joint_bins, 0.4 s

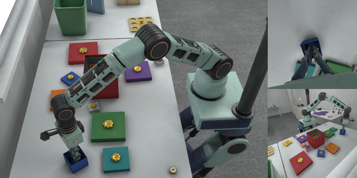R joints -27 50 -4 72 3 59 -10, 586 254 853, 0 0 -100, 54 -84 0, 5. Torso joints 305. Base. Camera 390 899 1857, -3 -70 -71, -100 5 0

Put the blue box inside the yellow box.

128 132 128 131 127 120 127 14 128 128 128 128
